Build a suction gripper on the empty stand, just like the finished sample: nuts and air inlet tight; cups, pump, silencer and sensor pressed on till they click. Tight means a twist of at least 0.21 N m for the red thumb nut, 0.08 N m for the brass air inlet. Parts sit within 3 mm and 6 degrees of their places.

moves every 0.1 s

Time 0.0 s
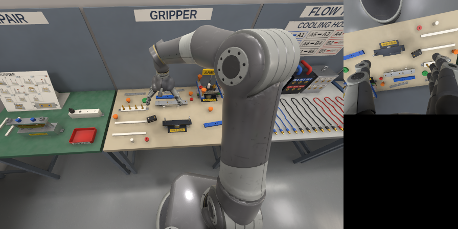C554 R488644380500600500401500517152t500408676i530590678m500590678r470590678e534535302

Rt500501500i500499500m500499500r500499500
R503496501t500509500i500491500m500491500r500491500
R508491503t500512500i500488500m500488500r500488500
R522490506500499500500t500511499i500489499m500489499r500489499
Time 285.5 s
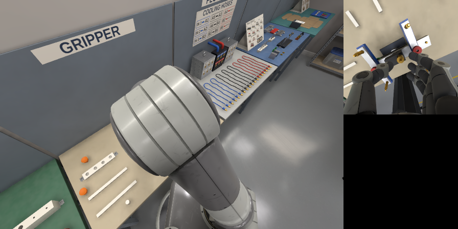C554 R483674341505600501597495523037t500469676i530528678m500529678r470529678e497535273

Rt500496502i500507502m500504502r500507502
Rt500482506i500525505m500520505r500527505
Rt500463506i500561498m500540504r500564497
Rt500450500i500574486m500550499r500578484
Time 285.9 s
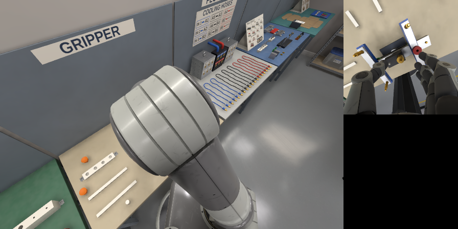C554 R483674341505600501597495523072t500453681i530556683m500549683r470558683e497535273

Rt500455495i500561480m500542495
Rt500471494i500534483
Ri500516489r500511492
Rt500493498i500511492r500506495
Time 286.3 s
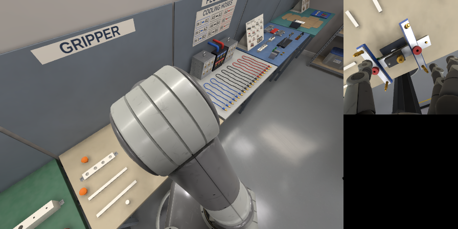C554 R483674341505600501597495523152t500410677i530618662m500590678r470617664e497535273

Rt500497498i500508494m500500499r500509492
R499497497t500507499m500491500
R496492493500499500500t500511499i500501499m500488500
R491490482t500510499m500489500
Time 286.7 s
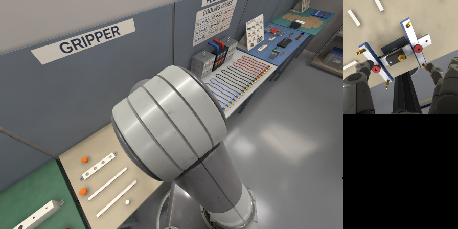C554 R482672338505600501597495524139t500417676i530624658m500580679r470621660e498534271

R484492470500499500500t500509499m500490499
R479497459500498501500t500508500m500489500
R475500453500497501500t500507500m500489500e516491483
R474501451499497501500t500507500m500488500e519491490
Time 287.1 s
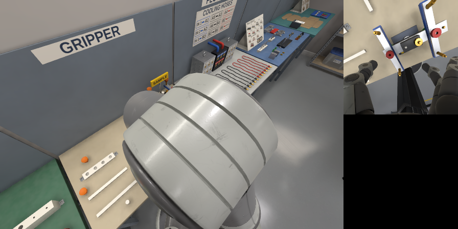C554 R472671320504600502596496527117t500426676i530622659m500567678r470621660e504530263

R474502451499497501500t500507500m500489500e517493495
R474504451499497501500t500507500m500489500e512495497
R474506451499497501500t500508500m500488500e506498497
R473507451499497501500t500509500m500488500e500500497
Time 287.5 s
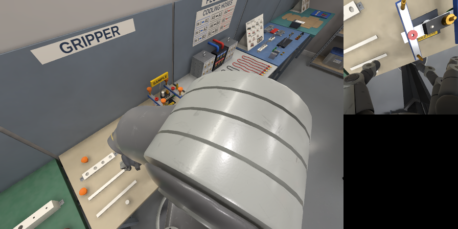C554 R460673298503600501595497531095t500434676i530622659m500552678r470621660e509528260

R474510451499496501500t500509500m500488500e494502496
R475513452499496501500t500509500m500488500e488504496
R475517453499497501500t500509500m500488500e483507497
R476522456499497502500t500510500m500488500e477510497
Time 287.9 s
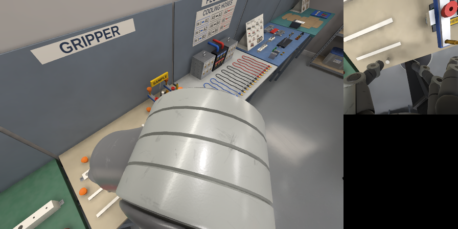C554 R449680277502600501593498536071t500444676i530622659m500538678r470621660e504530258

R478529459499497502500t500509500m500488500
R482536465t500511500m500494500
R487540475499498501500t500512500m500495500
R492537486t500512500
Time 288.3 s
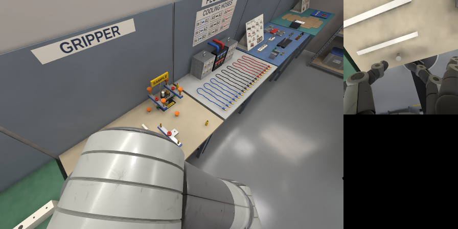C554 R442696264501600501592498539050t500456676i530622659m500529678r470621660e489538255

R497528495499499502500t500512500
R500516499t500513500
R501506501t500508498i500501499m500487496r500502498
Rt500504499i500502498m500499500r500504497
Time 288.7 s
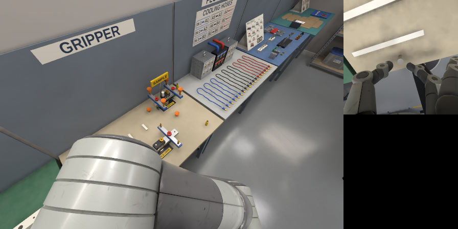C554 R441702263500600500592500540035t500468676i530622659m500525678r470621660e482543255

R500500501500500500500t500503500i500503497r500505496
Rm500506502r500504497
Ri500504496
R500504500
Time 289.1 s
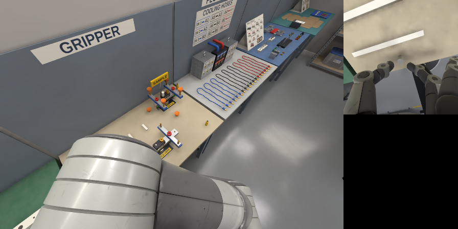C554 R441702263500600500592500540033t500470676i530622659m500527678r470624657e482543255

R501510500m500501500
R501515500i500504496
R500516500
R500514500
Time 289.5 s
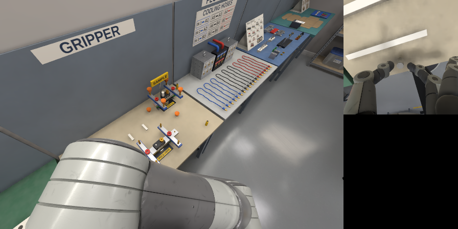C554 R442707263500600500592500539034t500470676i530622659m500528678r470625657e478546256

R501511500
R501506500
hold
R500500500
hold
Rt500502500i500503497m500499500
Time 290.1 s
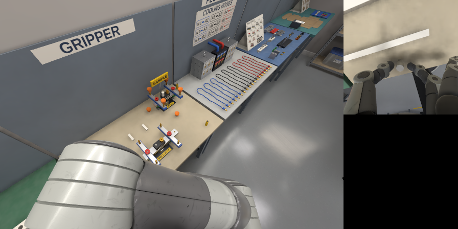C554 R442711263500600500592500540034t500470676i530622659m500528678r470625657e475549256

Rt500506500m500494500
hold
Rt500506500i500503497m500494500
Rt500506500m500494500
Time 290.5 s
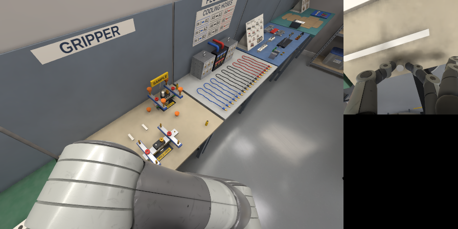C554 R442711263500600500592500540023t500476676i530621660m500522678r470625657e475549256

Rt500506500m500494500
Rt500506500m500494500
Rt500502499m500496498
Rt500505498i500502499m500491496r500496504
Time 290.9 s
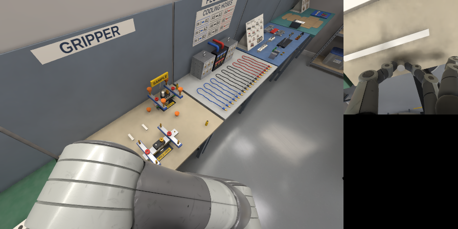C554 R442710263500600500592500540016t500480677i530620661m500519679r470625657e475548256

Rt500509496i500497502m500485494r500493506
Rt500510496i500493505m500485494r500493506
R500496500t500510496i500492506m500484494r500492506
R500489500i500492506r500492506
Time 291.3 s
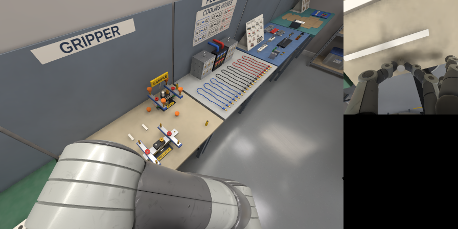C554 R442710263500600500592500539014t500480676i530615665m500518678r470617663e476548256

R501480501500501500500i500492505r500492506
R502471502500503500500i500492505r500492505
R503461507500505500500i500492505r500492505
R506454514500507499500i500492505r500492505
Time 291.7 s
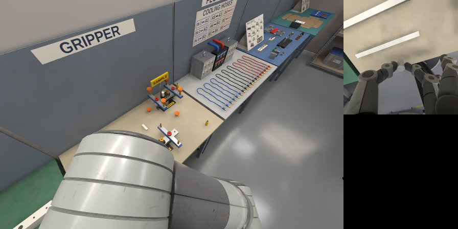C554 R443695266499600500594501534014t500480676i530604672m500518678r470606671e486540255

R512453523500510499500i500492504r500492504
R517457533500512499500
R520464541500513499500
R523471546500513498500i500496501r500495502
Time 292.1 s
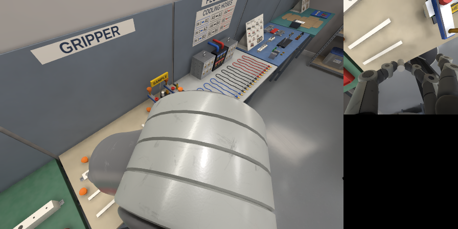C554 R450677280500600500599500517014t500480676i530597675m500518678r470599674e504530257

R524479550500513498500
R525484552501514499500
R525489553501514499500
R526492554500514499500
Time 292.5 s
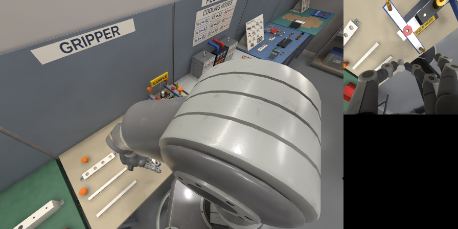C554 R461670303501600500600499496014t500480676i530594676m500518678r470595676e512527263

R526496554500514498500
R526498553501513498500
R525503550501511499500
R524510547501510499500
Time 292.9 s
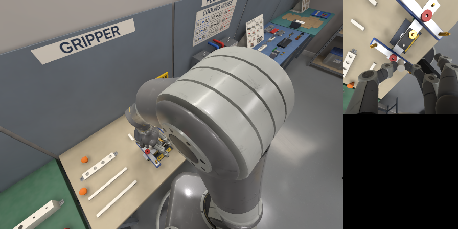C554 R472671326502600499597498477014t500480676i530594676m500518678r470595676e510528271

R517516535500507500500
R508519518500504500500
R503516506501503500500
R501511500
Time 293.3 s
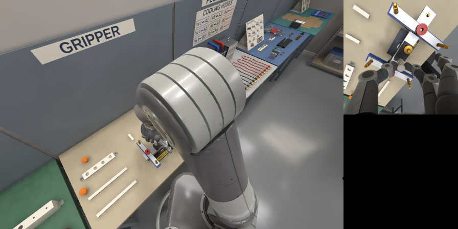C554 R476678333502600499596497471014t500480676i530594676m500518678r470595676e505533278

R500506500501500500500
hold
hold
hold
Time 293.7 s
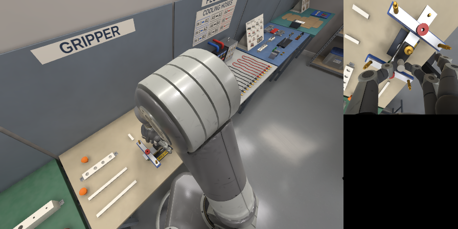C554 R476679333503600499596497471014t500480676i530594676m500518678r470595676e503533279

hold
R500501500
R500502499500500501500
R500503499
R500504500
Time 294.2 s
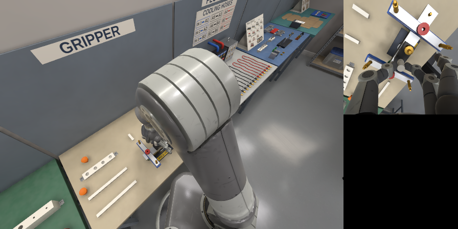C554 R476680333502600499596498471014t500480676i530594676m500518678r470595676e503533279

R500506500
R500507500
R500505500
hold
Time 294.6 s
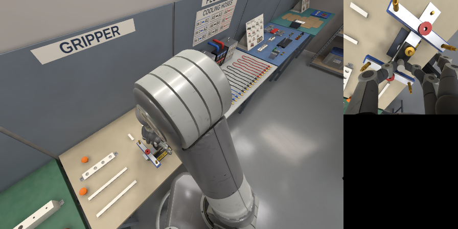C554 R476682333502600499596498471014t500480676i530594676m500518678r470595676e502534280

hold
R500501500t500512495i500502499m500480492r500501499
R500503500t500521491i500505498m500468484r500504498
R500505500t500527487i500503499m500459477r500503499
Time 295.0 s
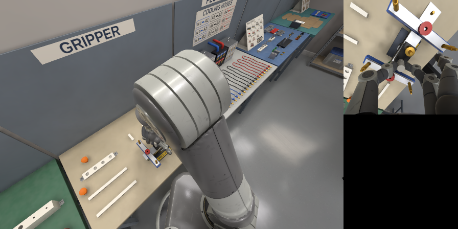C554 R475683333502600499596498471013t500481675i530596675m500518678r470596675e502535281

R501506500i500501500m500459477r500501500
R501507500i500498501r500498501
R500508500r500497501
Ri500498501
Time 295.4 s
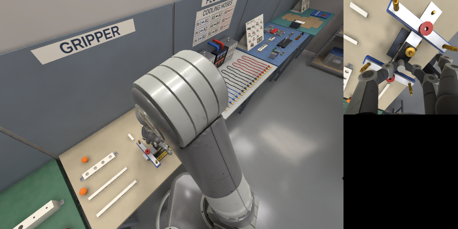C554 R475683333501600500596499471012t500482675i530596675m500518677r470595676e501535281

hold
R501507500
hold
R501506500
R501503500
R501500500
R501498500
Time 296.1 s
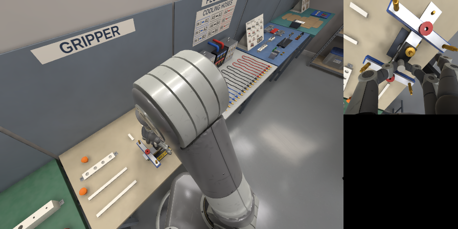C554 R476683333502600499596498471012t500482675i530595676m500518677r470595676e501535281

R501497500
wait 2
Rt500514495m500478491
Rt500501500m500499500
Rt500499500m500501500
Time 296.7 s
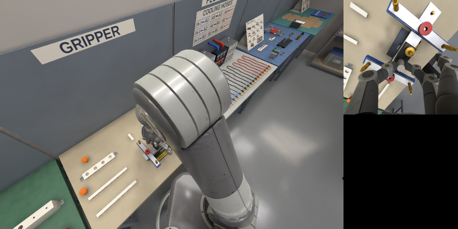C554 R476683333502600499596498471016t500480676i530595676m500519678r470595676e502535280

Rt500498499m500502499
Rt500497499m500503499
Rt500494500i500508496m500507500r500508496
Rt500492500i500516491r500519490
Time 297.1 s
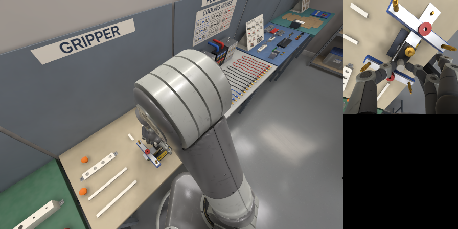C554 R476682333502600499596498471022t500477675i530597675m500522678r470596675e502534280

Rt500495500i500517490r500520488
Ri500516490r500519488
Ri500512491r500512491
R500496500i500510492r500508493
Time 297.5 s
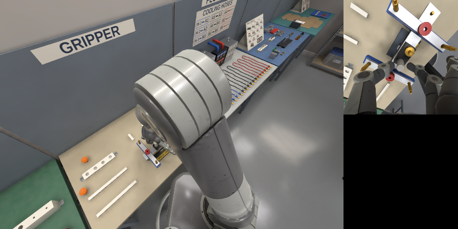C554 R476682333502600499596498471031t500472675i530618662m500526678r470621660e502534280

R500488500i500507494r500504496
R508481504i500505496r500503498
R522478512500501500500
R535482521500502500500
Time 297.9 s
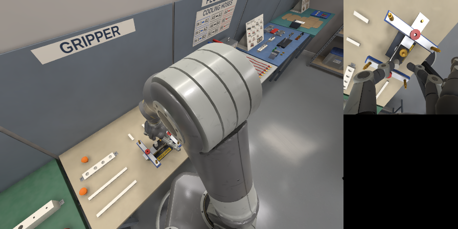C554 R480675336502600500596498471031t500472675i530624657m500526678r470625657e508531278

R544489527500502500500
R548495529500502500500
R550498530500503500500
R550500530500503500500
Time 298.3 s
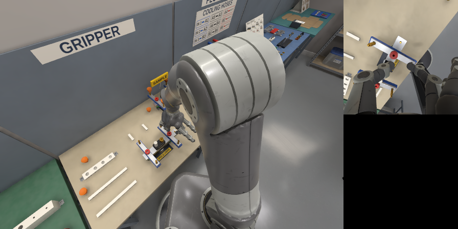C554 R503672349501600500594499467031t500472675i530624657m500526678r470625657e515530283

R550501530500503500500
R550502530500503500500
R550504530501503500500
R550506529501503499500
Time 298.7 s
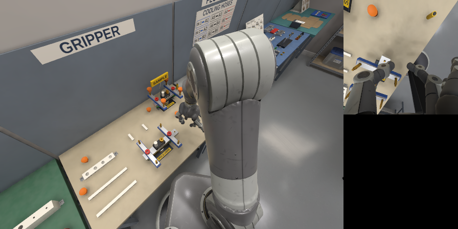C554 R522673361500600499593500463031t500472675i530624657m500526678r470625657e519533293

R549506529501503499500
R548508529500503500500
R548511529500503500500
R548516529501503500500
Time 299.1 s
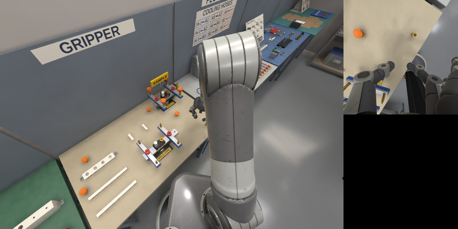C554 R546678375500600499591499459031t500472675i530624657m500526678r470625657e524539306

R546521528501503500500
R540527524501502500500
R532534519501502500500
R521534512
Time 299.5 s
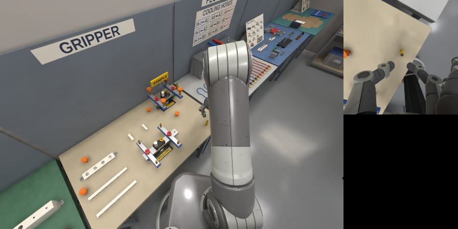C554 R563691385500600499590500456031t500472675i530624657m500526678r470625657e532550321

R509528505
R502518501
hold
R499501500501501500500
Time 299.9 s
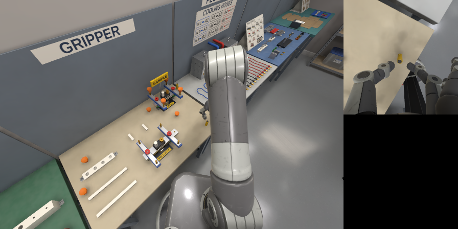C554 R564697386500600500590500456031t500472675i530624657m500526678r470625657e534555327

hold
hold
R499508500
R499516500
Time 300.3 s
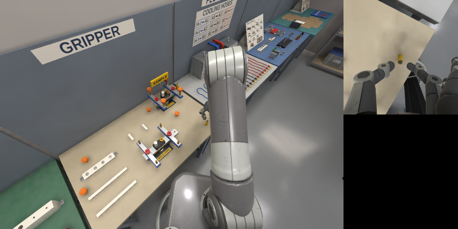C554 R564700386500600500589500455031t500472675i530624657m500526678r470625657e534556327

R500520500
R500518501
R500514500
R500510500
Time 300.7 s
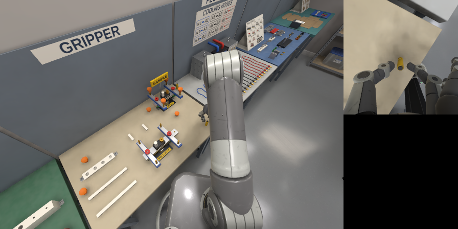C554 R564707386500600500589500455031t500472675i530624657m500526678r470625657e535560331

hold
R500501500
hold
R500500500
Rt500503500m500496500
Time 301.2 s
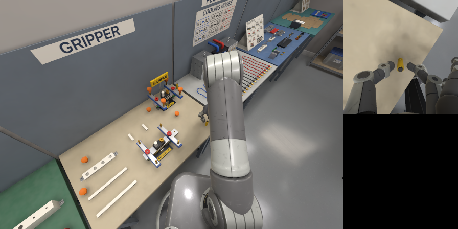C554 R564708386500600500589500455031t500472675i530624657m500526678r470625657e535561332

Rt500504500m500495500
Rm500495500
Rt500504500m500495500
Rt500504500m500495500
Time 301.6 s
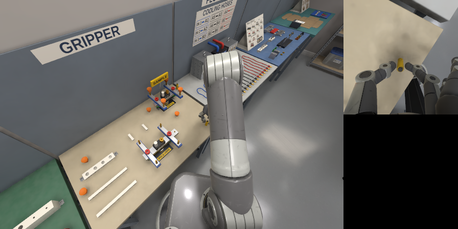C554 R564708386500600500589500455021t500476675i530624657m500520678r470625657e535561332

Rm500495500
Rt500504501m500495500
Rt500504501m500495500
Rt500501500m500497499
Rt500504498i500496503m500492496r500497502
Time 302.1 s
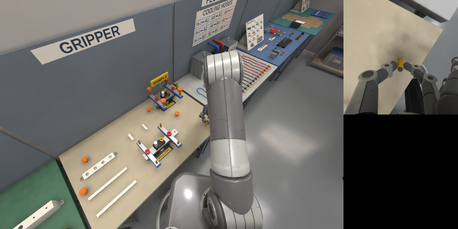C554 R564707386500600500589500455015t500479676i530624657m500517679r470625657e535561332

Rt500507496i500493506m500486494r500493506
Rt500509496i500492506m500486494r500493506
R500499500t500509497i500492506m500486495r500492506
R500493500i500492506r500492506
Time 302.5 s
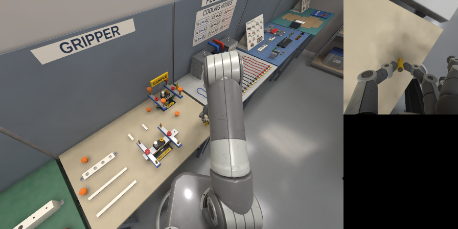C554 R564708386500600500589500455013t500480675i530617663m500516678r470618663e535561332

R500485500i500492505r500492506
R497474498i500492505r500492505
R493465496i500492505r500492505
R481459491499500499500i500493504r500493504
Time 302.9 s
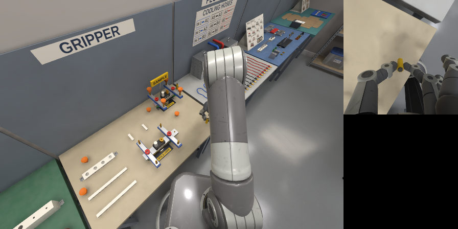C554 R563697385500600500589500455013t500480675i530607670m500515678r470607670e533554326

R468458487i500493504r500492504
R457464482i500493504
R450473478499500499500i500494503r500494503
R446482476i500494503r500495502
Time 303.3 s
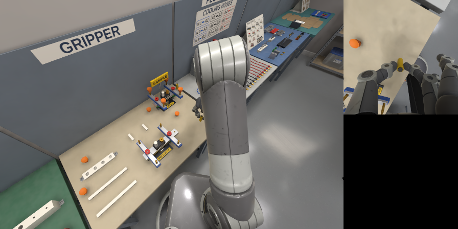C554 R545681378501600500589499455013t500480675i530598674m500515678r470599674e523543311

R444488475498500499500
R443493475
R443496475499500499500
R445499475
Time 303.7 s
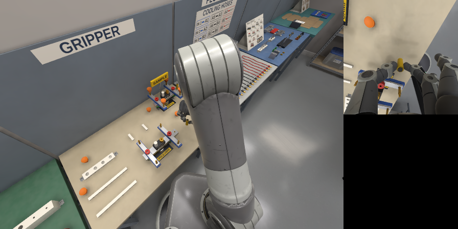C554 R521677367503600499589497455013t500480675i530595676m500515678r470595676e513538299

R450502478
R465509485499499500500
R480514492
R492512497499500500500
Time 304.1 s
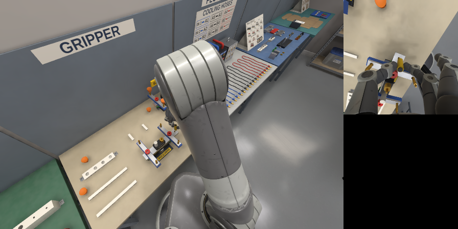C554 R505681360504600498589496455013t500480675i530595676m500515678r470595676e506538295

R498507499
R500504500
R501501500
hold
